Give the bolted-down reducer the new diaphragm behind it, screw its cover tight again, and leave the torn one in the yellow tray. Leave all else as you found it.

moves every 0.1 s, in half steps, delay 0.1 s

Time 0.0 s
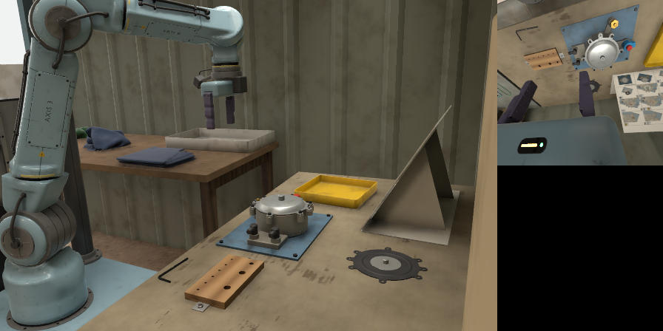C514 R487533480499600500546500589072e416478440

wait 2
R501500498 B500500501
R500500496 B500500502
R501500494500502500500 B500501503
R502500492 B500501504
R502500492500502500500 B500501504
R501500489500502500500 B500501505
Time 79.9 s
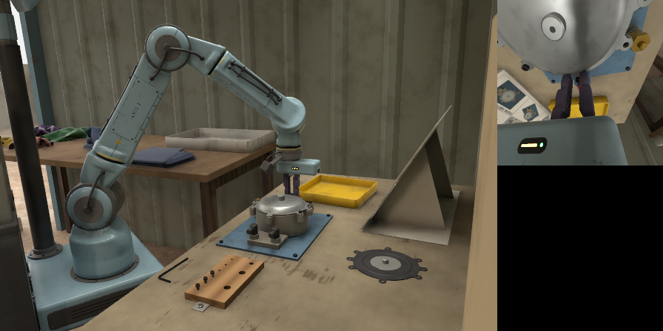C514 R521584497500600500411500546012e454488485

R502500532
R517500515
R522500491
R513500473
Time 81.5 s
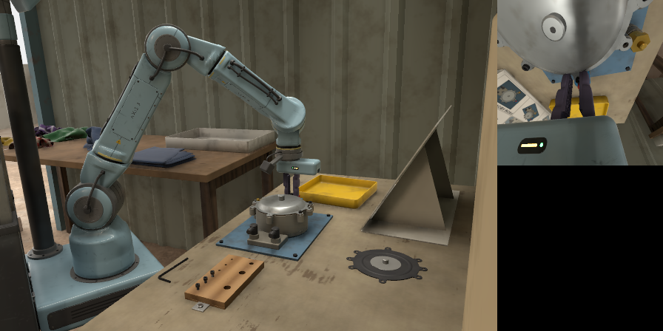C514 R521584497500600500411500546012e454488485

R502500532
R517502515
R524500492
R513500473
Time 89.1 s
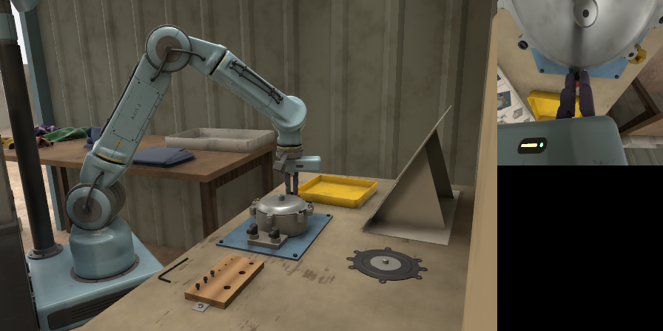C514 R522583499500600501400500510007e455489483

R499496497
hold
hold
R498474495497502501500
R492448485499506502500
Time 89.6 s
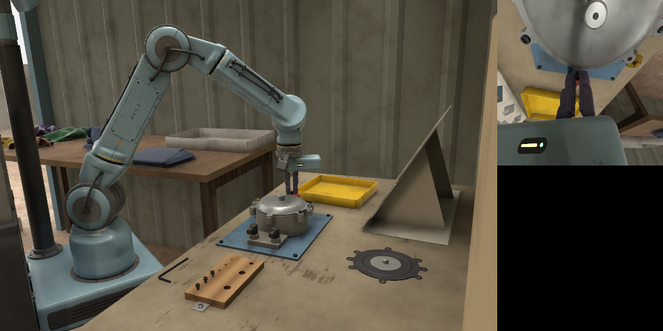C514 R522583499500600501400500505007e455489482

R474446458500518504500
R457462428501530507500
R445480407502540510500
R438496394503546512500
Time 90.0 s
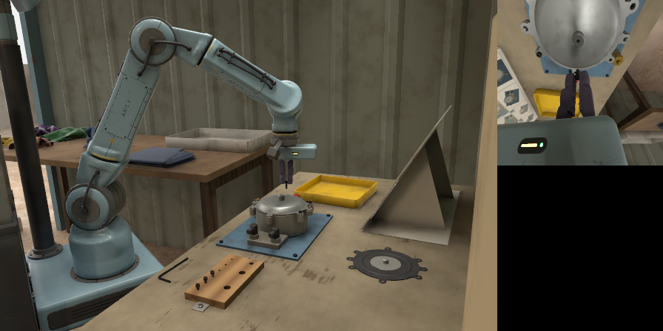C514 R517573490497600501402497518007e447484479

R435514391505546513500
R435522391505546512500
R435528391505546512500
R436530393506546510500
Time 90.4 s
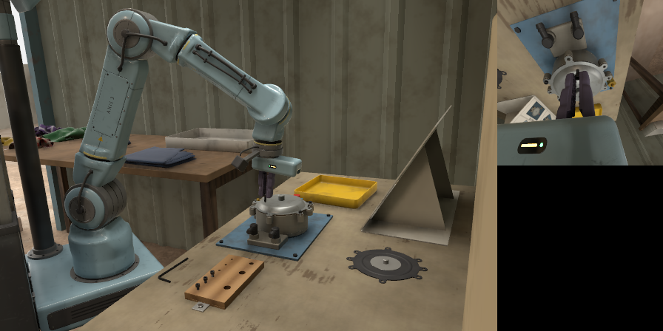C514 R501575463489599508417486554007e439481471

R440534400507544508500
R439540397507544508500
R443544399507542508500
R449544413506538505500
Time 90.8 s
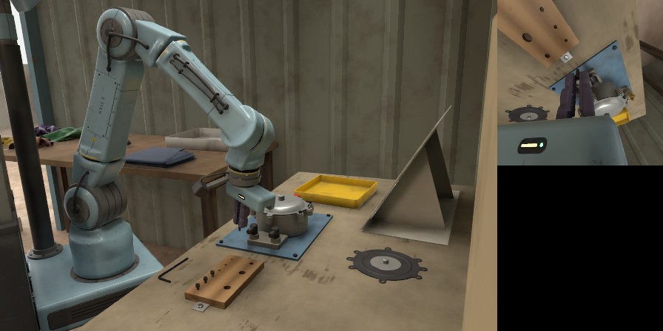C514 R489582444487598517438479575007e439482464

R465546440505526504500
R485542472501510503500
R495528491500504500500
hold
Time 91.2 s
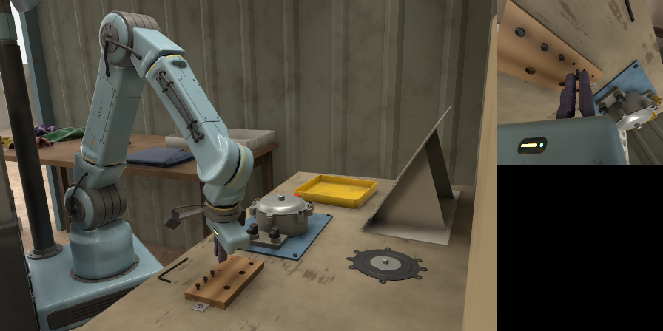C514 R481592430488597523455474585007e443485456

R500500500500500500500
hold
hold
R499504502
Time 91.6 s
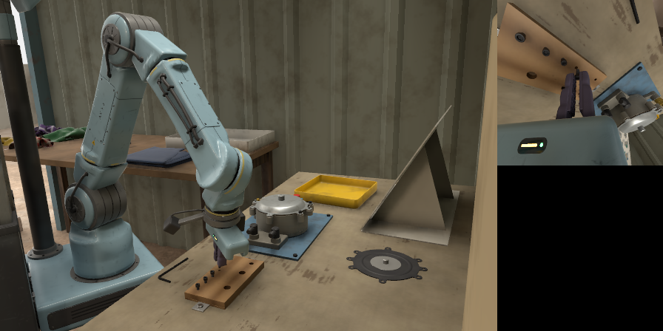C514 R481593430488597523456474586007e443486455

R501508503500498500500
R501508503
R500504500
R502502496
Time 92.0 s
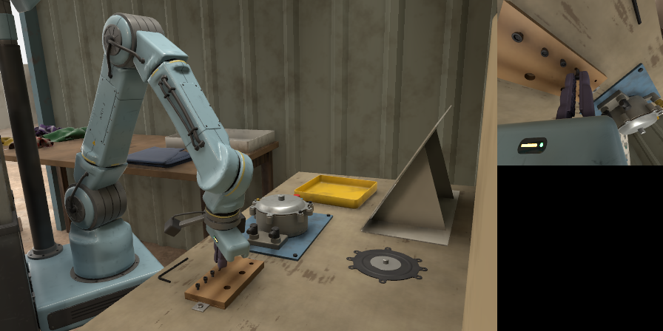C514 R481594430488596523455474585007e444486455

R502504496498500499500
R501504498487500494500
R499506502478500487500
R498508504474500485500
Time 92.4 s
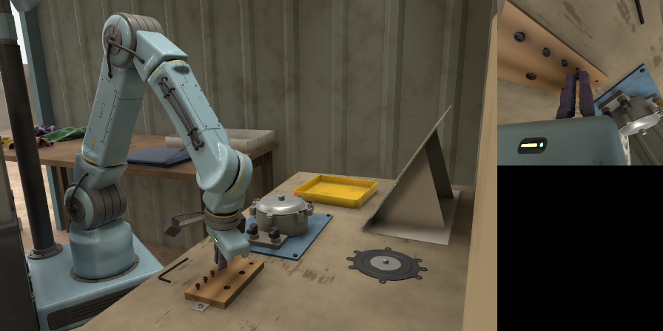C514 R481595430491598517454480587007e442485458

R497510505473500487500
R497512505480500490500
R500518504491500496500
R502500501502500501500
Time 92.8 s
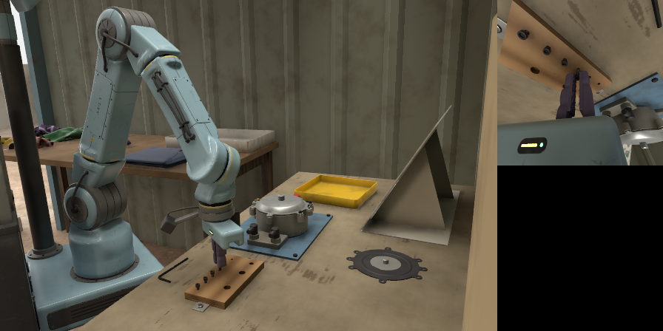C514 R481595430500600501453499588007e439482463

hold
hold
hold
hold
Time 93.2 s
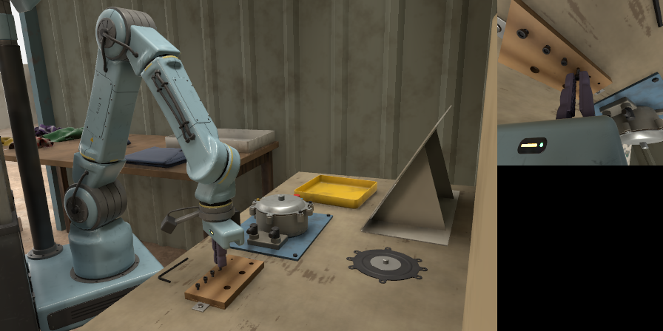C514 R481595430499600502453498588007e439482463

hold
R498496504484500492500
R497492505469500485500
R497492505469500482500
R499498502470500483500
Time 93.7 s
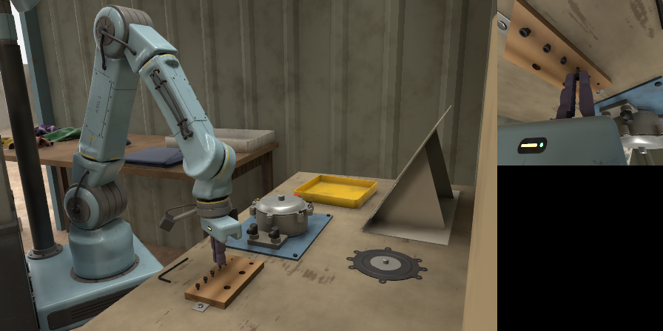C514 R480594431505599490454511588007e436481467

R498500504480500490500
R500500504493500496500
hold
hold
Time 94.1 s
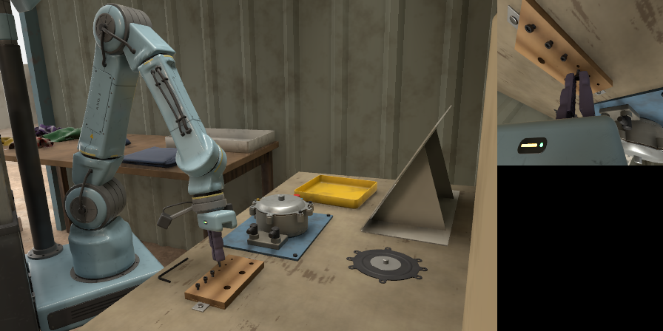C514 R480594432512596476455527585007e434479473

hold
R499504497
R500508496502500501500
R499508497
R498506499
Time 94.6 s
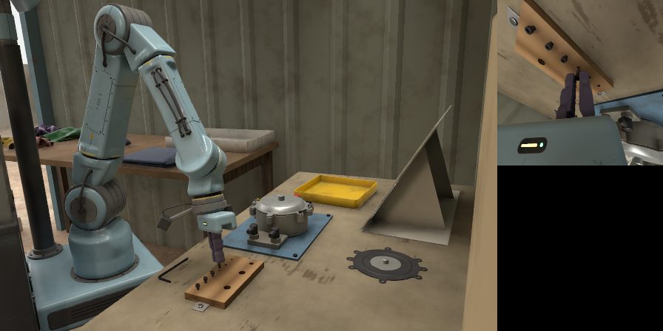C514 R480595431512596476455527585007e435480472

R497504501
R498502504
R499502502509500504500
R500502500522500511500
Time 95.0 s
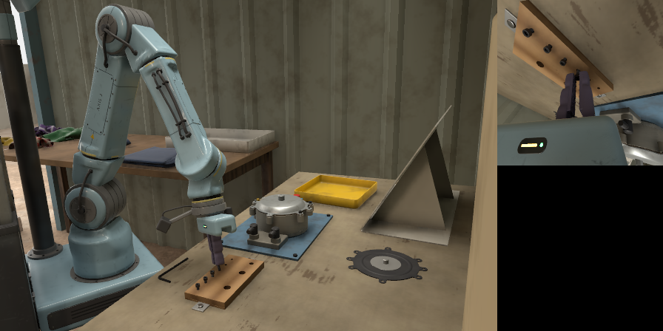C514 R480595431512596476455526585007e435480472

R501504498528500516500
R501504498528500516500
R501506498523500511500
R501508498
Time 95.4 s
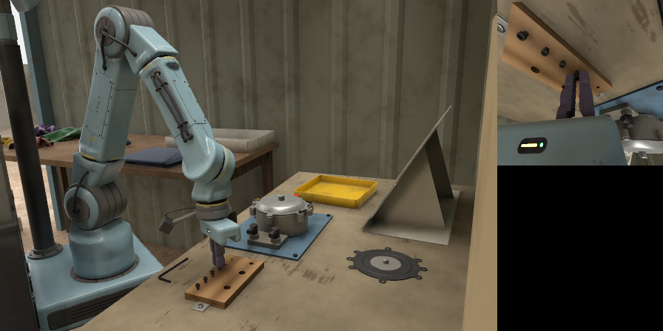C514 R480596431502600495454506588007e437482464

R500508500
R500504500
hold
hold
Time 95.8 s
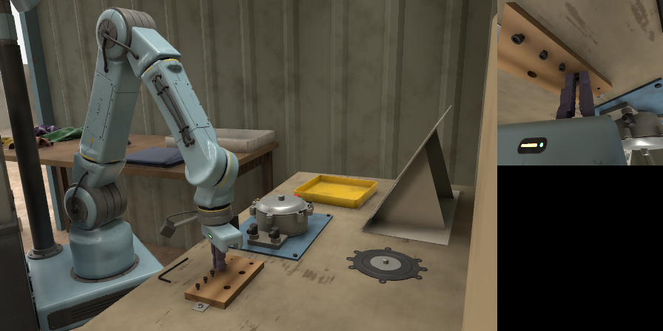C514 R480597431500600500453500589007e439483462

R500500500500500500510
R500500500500500500507
hold
hold
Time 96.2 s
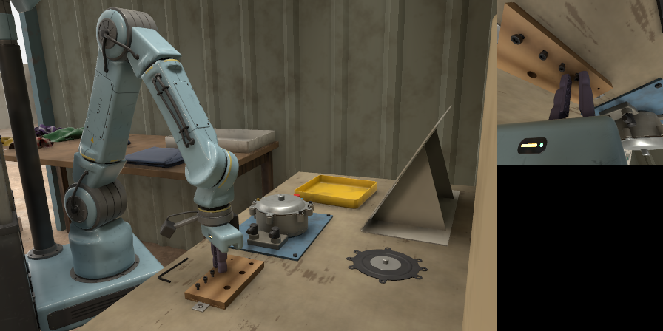C514 R480597431500600500453500589014e439483462

hold
R499500502
R498500504
R503484508500502500500
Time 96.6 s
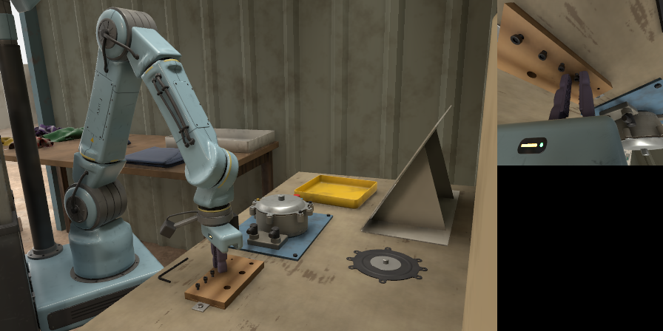C514 R480597431500600500453500589014e439483462

R510462512500506500500
R532454531500518500500
R556458554500530500500
R570462570500536500500
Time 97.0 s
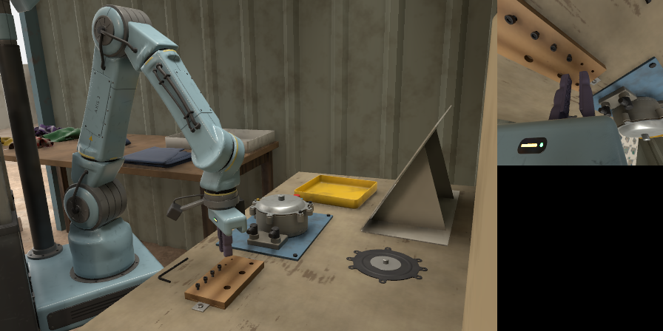C514 R485590436500600500462500593014e436481466

R574462576500540500500
R578466578502542501500
R577472575503540499500
R579476579501542498500
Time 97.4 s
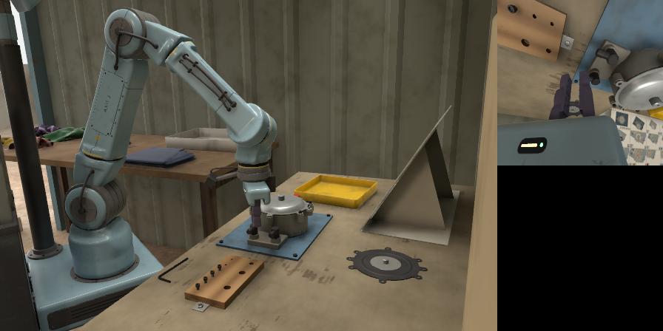C514 R502582452500600500492500600014e440481473

R579480579500542500500
R579486579500542500500
R578492578501544498500
R579498579501544498500
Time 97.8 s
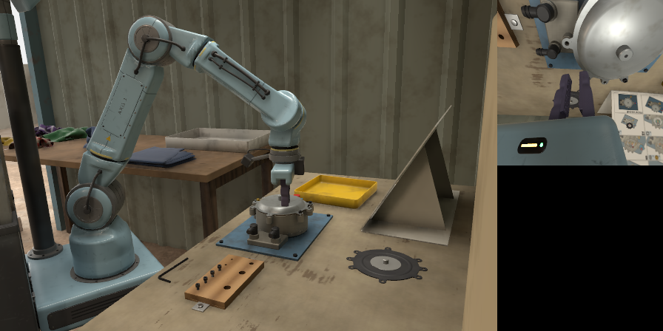C514 R519578470500600500524500597014e448485481

R575504574500540500500
R556516558500530500500
R533526534501518498500
R514522511
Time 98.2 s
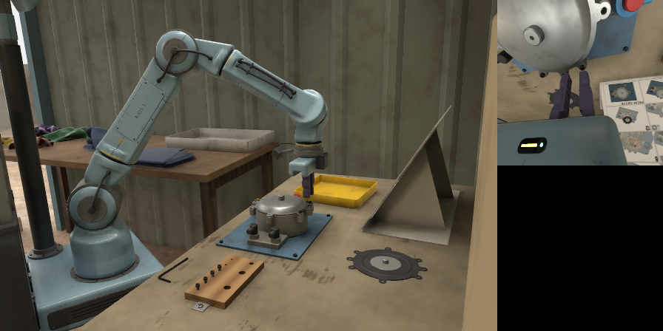C514 R534581484500600499550500587014e461493490

hold
R500500500502500501500
hold
R500500500500500500500
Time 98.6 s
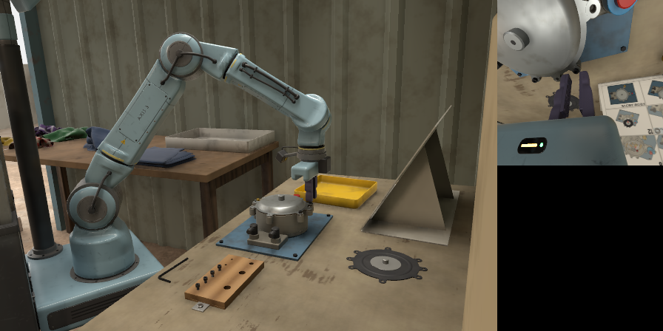C514 R535582484500600500550500587014e462494490

hold
hold
R500508500
R501516498500500500486
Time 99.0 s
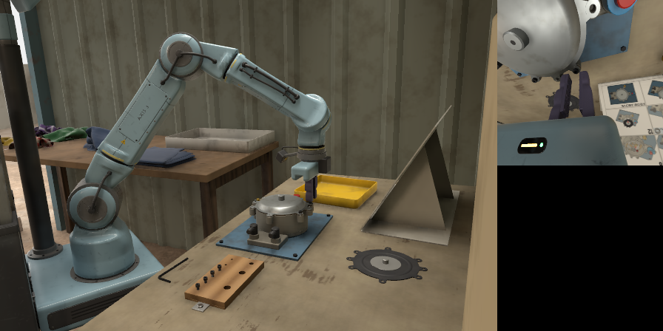C514 R535582484500600500550500587014e462494490

R501514498
hold
R499502502
hold
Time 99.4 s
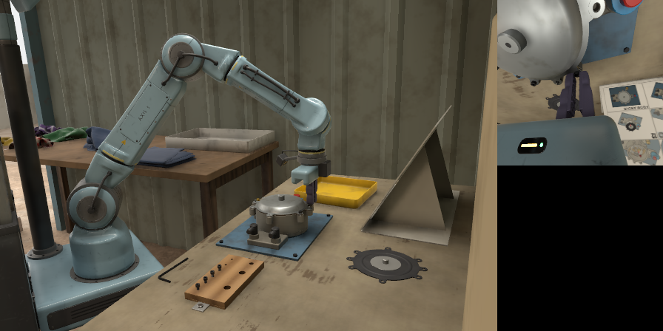C514 R535584484500600500550500586007e463494490

hold
R501502503500498500500
R500502504500466500500
R497502505500424500500
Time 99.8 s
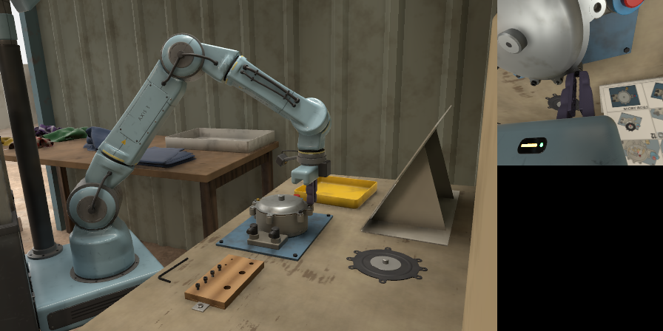C514 R534584484500600500541500591006e463494490

R497502505500404500500
R496502505500400500500
R496502505499398502500
R494502504499402502510
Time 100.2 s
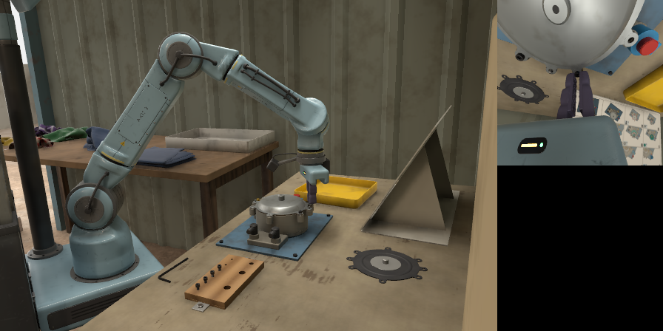C514 R534584485500600500478500598006e462493485

R496502503500456500506
R501502503500528500500
R504502502502566501500
R504502500502574501500
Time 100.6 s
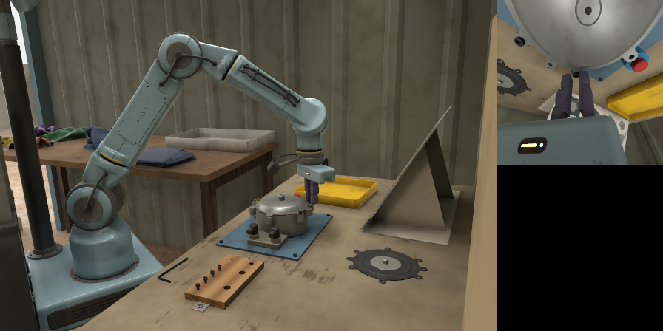C514 R534584485500600500472500596012e463494484

R504498491500552500500
R504498482
R492500480
R480500481498500499500
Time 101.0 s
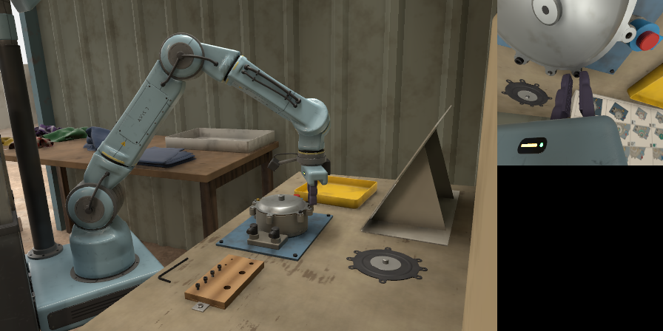C514 R534584485500600501494499600012e463494486

R479500503
R490500531
R510500538
R524500523
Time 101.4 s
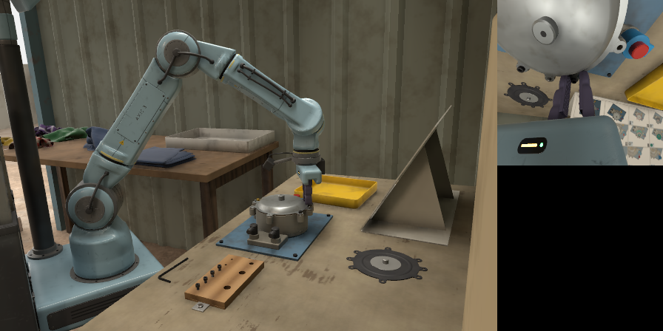C514 R532584487500600500496500600018e461492487

R523500494
R507500472
R487500467
R476500481
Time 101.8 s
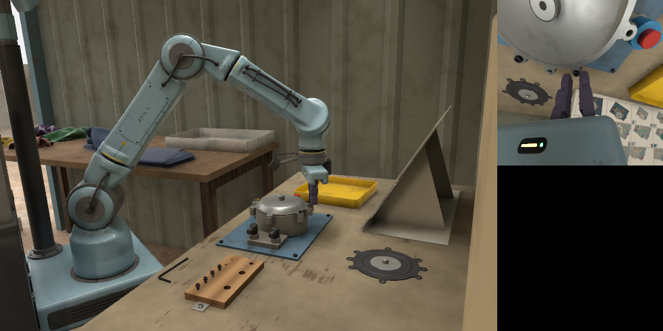C514 R535584485500600500495500600012e463494486

R478498505
R491500531
R510500538
R524500523
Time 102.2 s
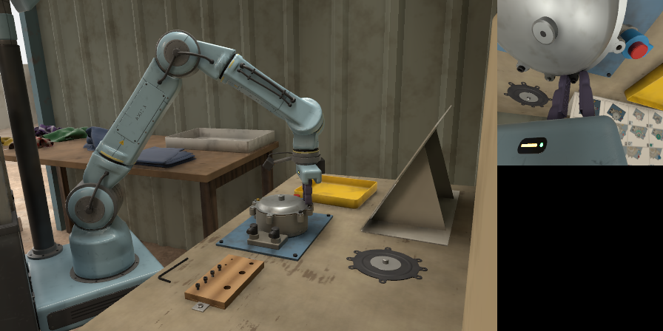C514 R532584487500600499495501600018e461492487

R522500495
R510500471503498499500
R489500468
R474500481
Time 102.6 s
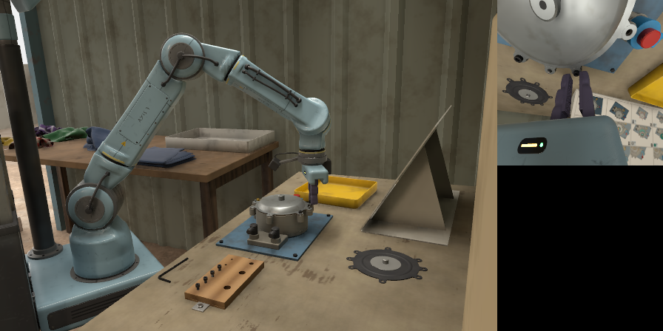C514 R535584485500600500495500600012e463494486

R476500504
R490500533
R512500539
R524500523
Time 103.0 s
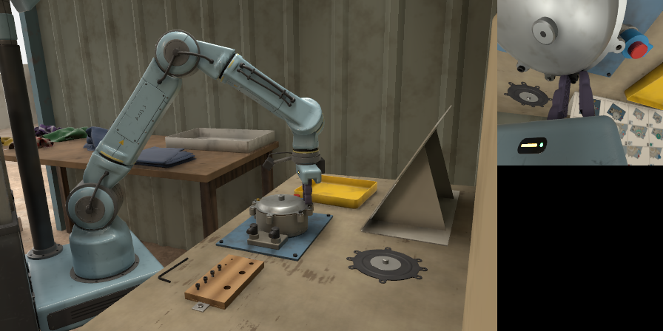C514 R532584487500600499496501600019e460492487

R523500494
R508500470
R489500468
R476500481
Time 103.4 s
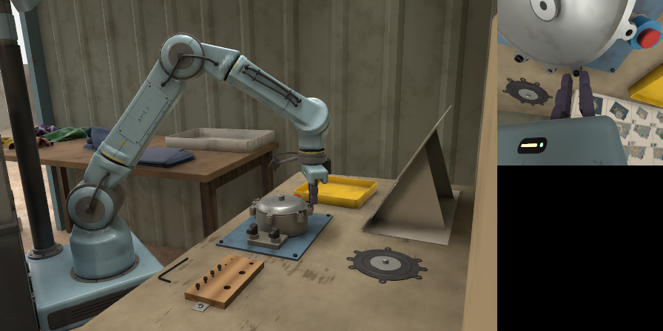C514 R535584485500600500495500600012e463494486

R478500505
R491500531
R510500538
R524500523
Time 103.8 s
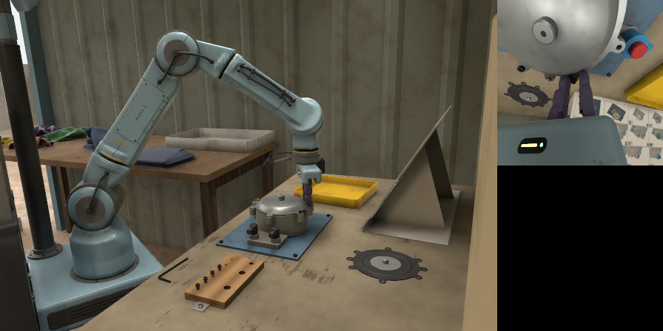C514 R532584487500600499495501600018e461492487

R520500505
R506500492
R499498488
hold
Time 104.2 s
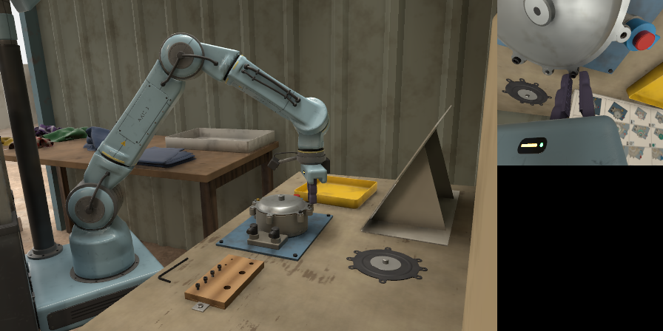C514 R534584486500600499495501600012e463494487

hold
hold
hold
R502500487
R502500479
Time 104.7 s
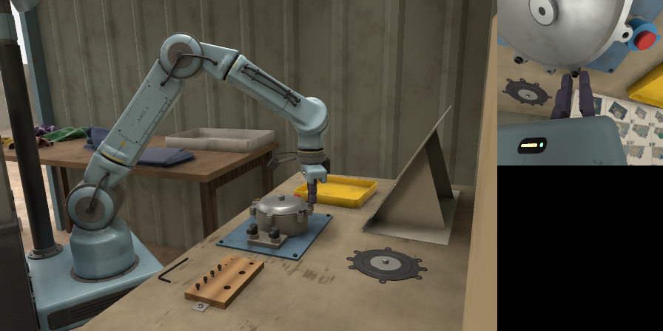C514 R534584485500600500495500600012e463494486

R489502481
R477502484
R478500509
R494500535
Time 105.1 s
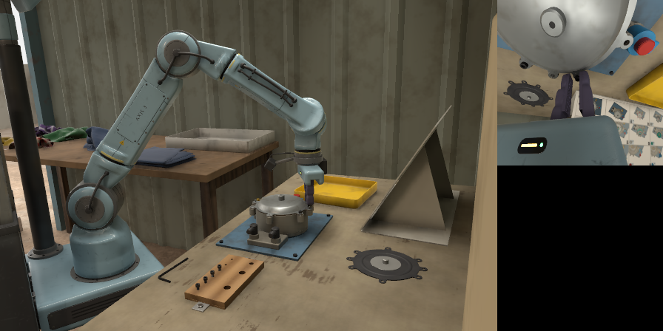C514 R532584485501600501495499600012e461492485

R516502537
R525502517
R519502489
R504500469
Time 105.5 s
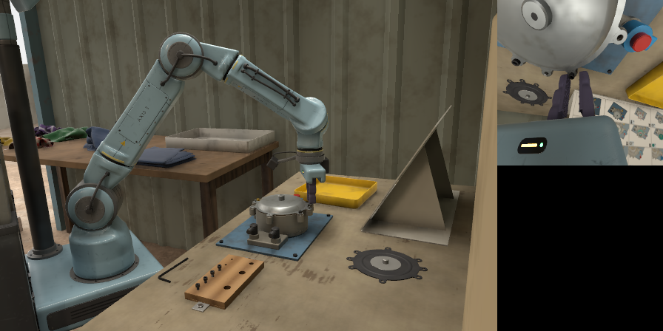C514 R535584486500600499495501600013e463494487

R486500469
R474500485
R480500510
R496500536
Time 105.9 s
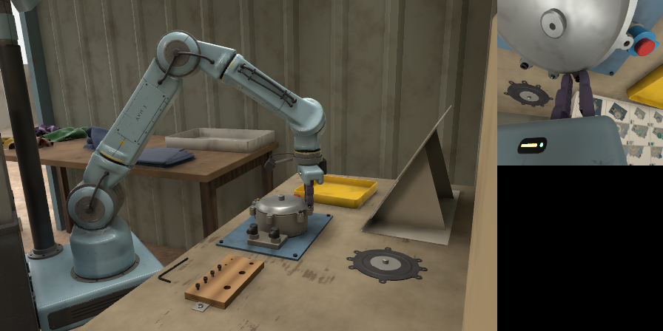C514 R532584485500600500495500600012e461492486

R516500537
R525500517
R520500490
R504500469
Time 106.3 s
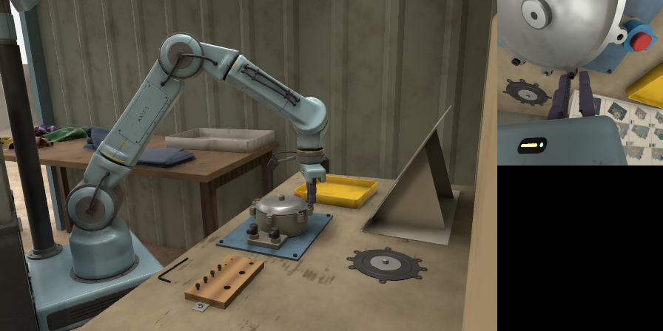C514 R535584486500600499495501600013e463494487

R486500469
R474500485
R478500509
R494500535
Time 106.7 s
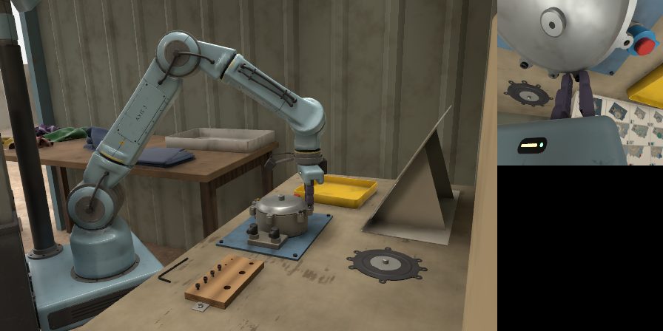C514 R531584485501600500495500600012e460492486

R515500538
R527500518
R520502490
R504500469
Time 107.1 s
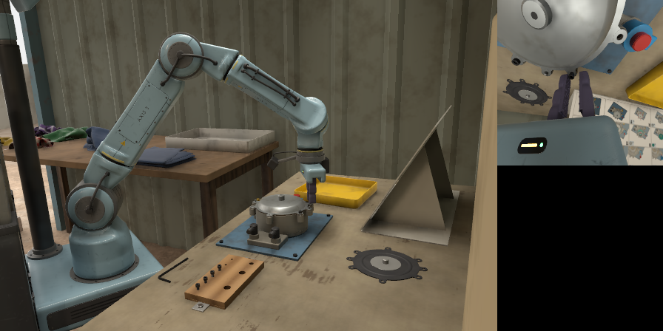C514 R535584486500600499495501600015e462494488

R486500469
R474500485
R480500510
R494500535
